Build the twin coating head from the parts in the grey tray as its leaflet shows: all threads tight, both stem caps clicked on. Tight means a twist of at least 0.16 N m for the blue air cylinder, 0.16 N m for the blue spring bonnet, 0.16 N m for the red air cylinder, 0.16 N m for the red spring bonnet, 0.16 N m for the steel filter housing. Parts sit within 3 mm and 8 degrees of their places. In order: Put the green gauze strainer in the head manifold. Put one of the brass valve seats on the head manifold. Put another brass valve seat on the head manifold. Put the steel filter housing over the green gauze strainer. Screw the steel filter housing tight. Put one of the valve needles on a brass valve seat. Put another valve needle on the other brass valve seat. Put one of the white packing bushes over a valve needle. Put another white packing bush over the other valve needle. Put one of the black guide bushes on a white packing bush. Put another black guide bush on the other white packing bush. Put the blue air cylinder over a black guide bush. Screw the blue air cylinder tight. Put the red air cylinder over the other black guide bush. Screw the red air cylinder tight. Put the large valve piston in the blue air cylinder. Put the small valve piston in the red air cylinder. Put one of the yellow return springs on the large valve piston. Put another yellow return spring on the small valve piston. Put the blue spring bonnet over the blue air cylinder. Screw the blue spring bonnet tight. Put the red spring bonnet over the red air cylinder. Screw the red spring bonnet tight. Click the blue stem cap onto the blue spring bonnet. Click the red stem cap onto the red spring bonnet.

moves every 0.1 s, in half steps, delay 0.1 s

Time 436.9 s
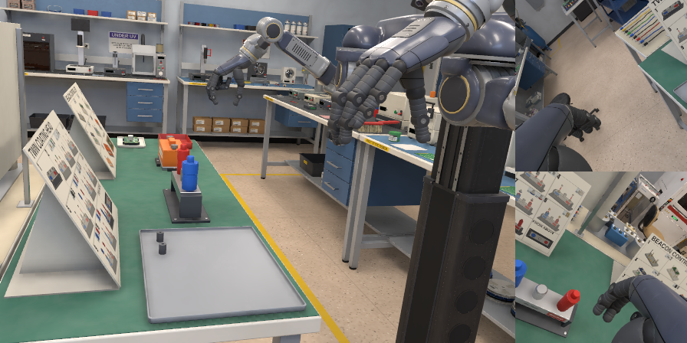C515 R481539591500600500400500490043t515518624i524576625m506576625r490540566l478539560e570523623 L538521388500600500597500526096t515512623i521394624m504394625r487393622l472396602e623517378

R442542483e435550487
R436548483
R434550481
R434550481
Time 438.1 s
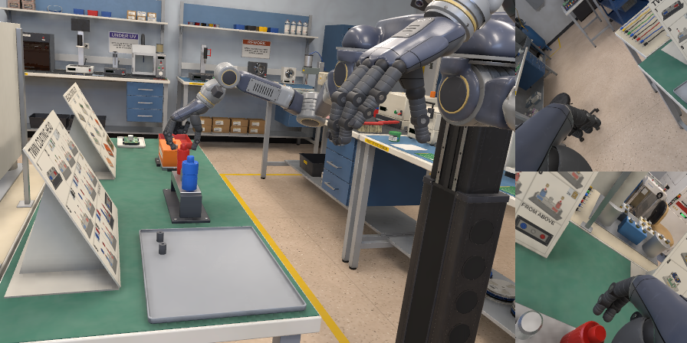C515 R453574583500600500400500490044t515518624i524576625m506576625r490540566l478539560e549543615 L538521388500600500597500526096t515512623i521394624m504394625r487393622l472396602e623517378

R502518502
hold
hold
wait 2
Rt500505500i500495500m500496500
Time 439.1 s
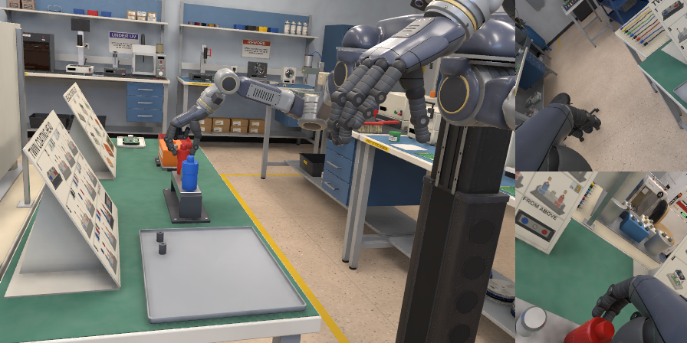C515 R454577583500600500400500490034t515523624i524571625m506572625r490540566l478539560e550546614 L538521388500600500597500526096t515512623i521394624m504394625r487393622l472396602e623517378

Rt500499500i500496500m500496500
Ri500501500m500499500
Rt501511498i499496499m500496499r500500499l501500499
Rt502521495i499491498m500491497r500500497l501500497
Rt502524493i499489497m500490496
R502498500500506500500i499489497m500490496r500500497l501500497
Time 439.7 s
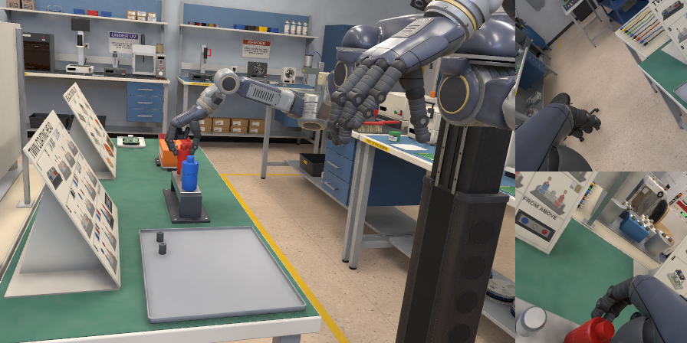C515 R454577583500600500400500490029t515525624i524568625m506568625r490540565l479539558e550546614 L538521388500600500597500526096t515512623i521394624m504394625r487393622l472396602e623517378

R500498500500530500500t502523493i498487497m500488496r500500497l501500497e492498499
R500498500500552500500t502523493
R502498500500558500500t504525492m499487496r500500497l500500498
R502498502500558500500t508527491i498488496m499486494l500500498
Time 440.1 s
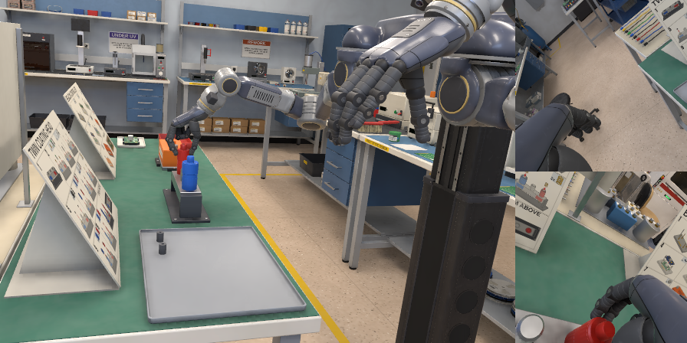C515 R454577583500600500401500510027t511526624i524566625m507569625r490540561l480539555e548546613 L538521388500600500597500526096t515512623i521394624m504394625r487393622l472396602e623517378

R501498504500556500500t512526491r500501497l500501498
R503498506500554500500t515526492m499484494e461498486
R503498506502552500500t519526492m498484494l500501499
R502498502500550500500t520526492i496489497r499501498l500501499
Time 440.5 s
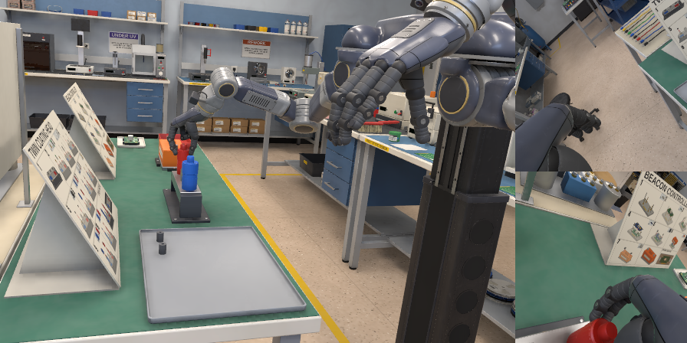C515 R453577583500600500413500549025t505527623i526565625m507569625r490541558l479540552e542548610 L537521388500600500596500526096t515512623i521394624m504394625r487393622l472396602e623517378

R502498500500546500500i496487496m499488495
R499498494500542500500t518527491m499493497r500501499l500501499
R496498490500536498500e460492482
R494498489500526500500t518525491i497484495m500499500r500502499
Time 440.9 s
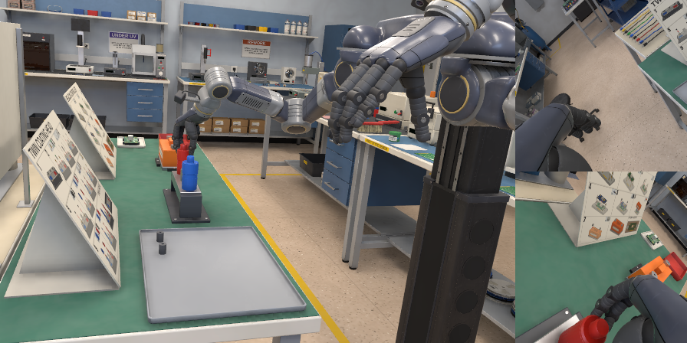C515 R455577585500600500435499576020t509528623i524567625m506560622r490542556l478541551e535549606 L538521388500600500597500526096t515512623i521394624m504394625r487393622l472396602e623517378

R492498491500514500500
R492498491
Rt520526491
hold
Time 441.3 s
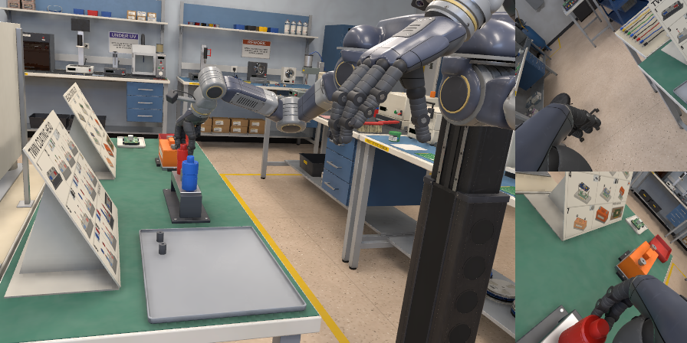C515 R455577584501600501445500584021t508529623i524567625m506561623r490543556l478541551e531548604 L538521388500600500597500526096t515512623i521394624m504394625r487393622l472396602e623517378

R500500498500500500500
hold
hold
Rt518525490i497482494
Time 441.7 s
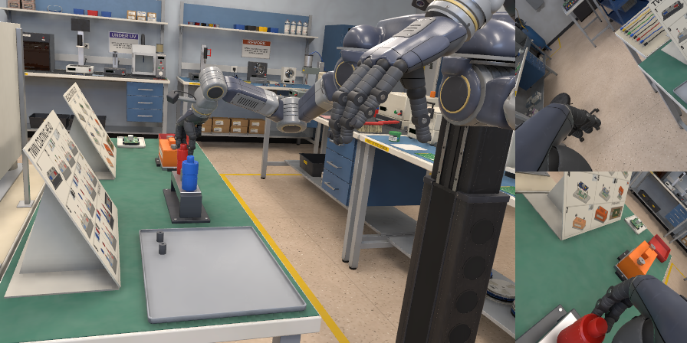C515 R455577585501600501445499584020t510529623i524568625m506560622r490543556l478541551e531548605 L538521388500600500596500526096t515512623i521394624m504394625r487393622l472396602e623517378

Rt514520493i497485495m500499500
Rt506508499i499494499
Rt500499500i500501500m500501500
Rt501498500i500502500m500502500
Rt502497500i500504500m500504500
Rt502497500i500504500m500504500
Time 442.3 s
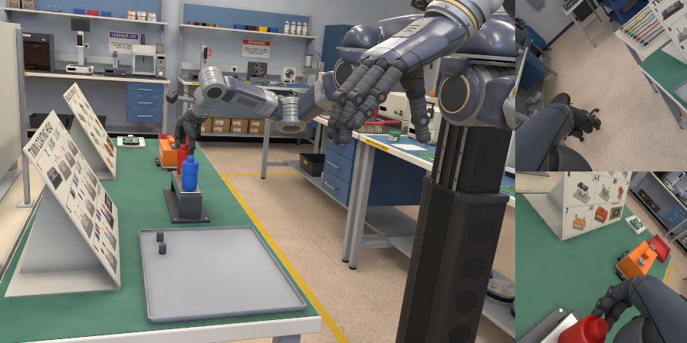C515 R455577584501600501446499584024t508527624i524569625m506561623r490543556l478541551e531548604 L538521388500600500597500526096t515512623i521394624m504394625r487393622l472396602e623517378

Rt504492500i500507500m500511501r500499502l501498502
Rt506492500i500503500m500513502r500498506l500498505
Rt505494501m501509502r500498504l500499504
Rt503499501m501503501r500497504l500499503
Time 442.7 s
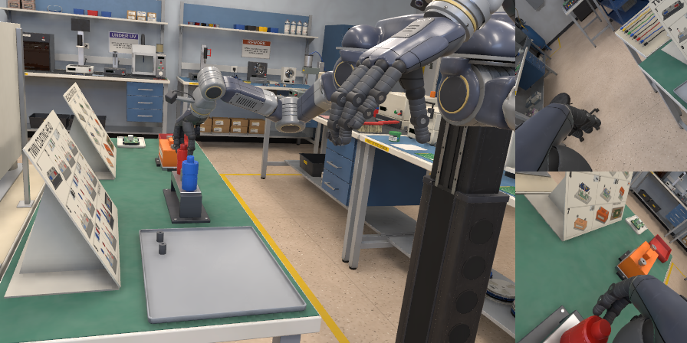C515 R454577584501600501445499584040t512519624i524575625m506572624r490542558l479540553e531548604 L538521388500600500597500526096t515512623i521394624m504394625r487393622l472396602e623517378

Rr500498504l500500502
Rt500502500
Rl501500502
Rr500500502l501499502
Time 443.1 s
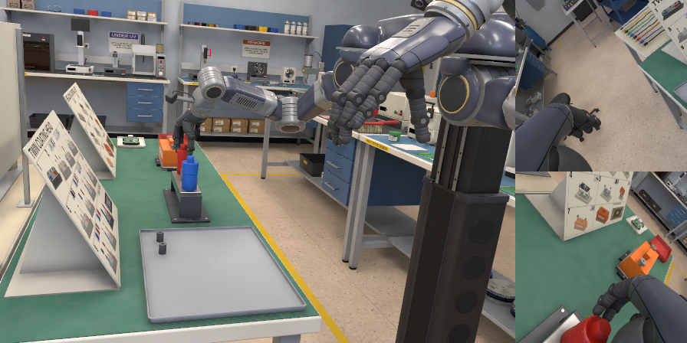C515 R454577584501600501445500584042t515518625i524575625m507575625r490539564l478539557e531548604 L538521388500600500597500526096t515512623i521394624m504394625r487393622l472396602e623517378

Rl500500502
Rr500501501l500500502
Rr500501501
R502498502
R503500504498498502500
hold
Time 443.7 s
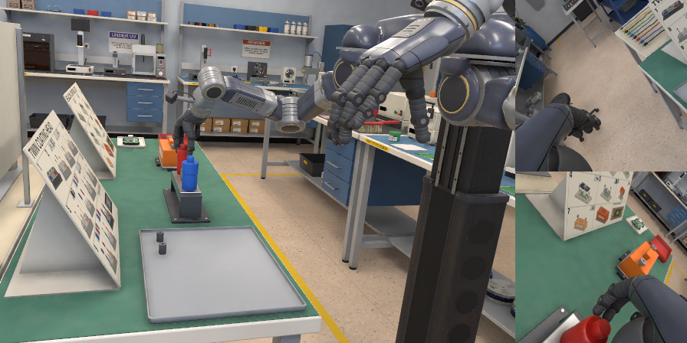C515 R454577584500600501445500583042t515518624i524575625m507575625r490540566l479539560e531548604 L538521388500600500597500526096t515512623i521394624m504394625r487393622l472396602e623517378

hold
hold
R497486496t500497500i500504500m500503500
R494470491t500495500i500505500m500505500
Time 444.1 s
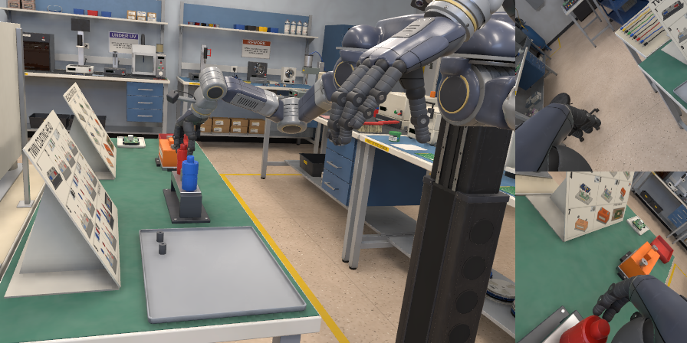C515 R454577584500600500444500583042t515518624i524575625m507576625r490540566l479539560e532548605 L538521388500600500597500526096t515512623i521394624m504394625r487393622l472396602e623517378

R497450494
R502432498
R511420502e479458510
R521416506e486450515
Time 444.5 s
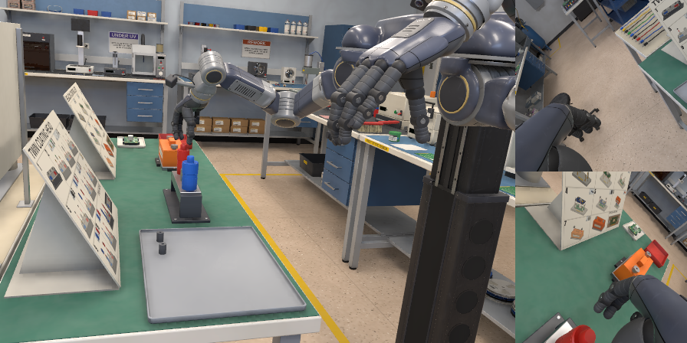C515 R454565583500600500444500583051t515514624i524580625m507580625r490540566l479539560e528544605 L538521388500600500597500526096t515512623i521394624m504394625r487393622l472396602e623517378

R541422513e507440531
R560434518e532428547
R575446522e554424554
R583454522e565424548
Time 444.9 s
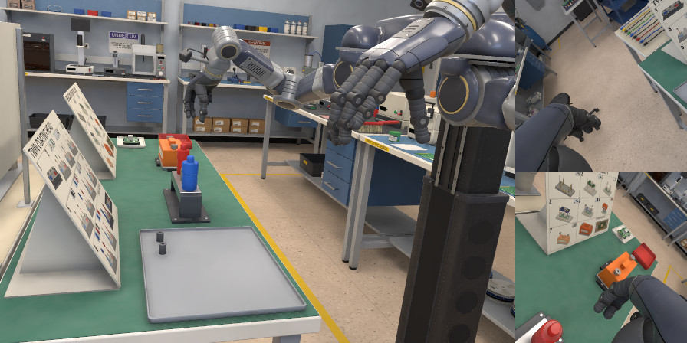C515 R463549586499600501444499583052t515514624i524580625m507580625r490540566l479539560e530531612 L538521388500600500597500526096t515512623i521394624m504394625r487393622l472396602e623517378

R581460523e572430540
R572464520e570436531
R553474515e558444520
R534484508e542458511
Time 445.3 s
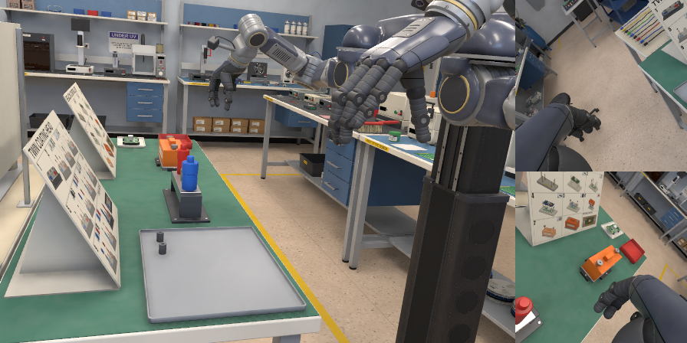C515 R480541590499600501444499583052t515514624i524580625m507580625r490540566l479539560e545516621 L538521388500600500596500526096t515512623i521394624m504394625r487393622l472396602e623517378

R517492505e519478503
Re506492501
hold
hold
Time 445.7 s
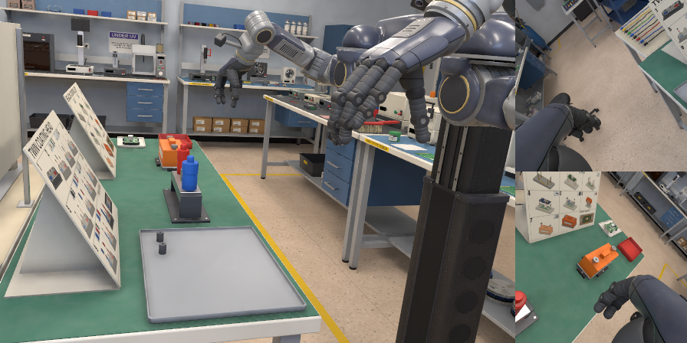C515 R482539591500600500444500583052t515514624i524580625m507580625r490540566l479539560e551510622 L538521388500600500597500526096t515512623i521394624m504394625r487393622l472396602e623517378

hold
hold
hold
R502500500
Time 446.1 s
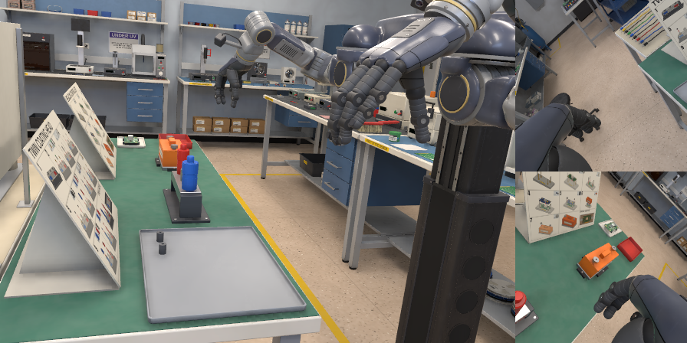C515 R482539591500600500444500583052t515514624i524580625m507580625r490540566l479539560e551510622 L538521388500600500597500526096t515512623i521394624m504394625r487393622l472396602e623517378

hold
hold
hold
hold
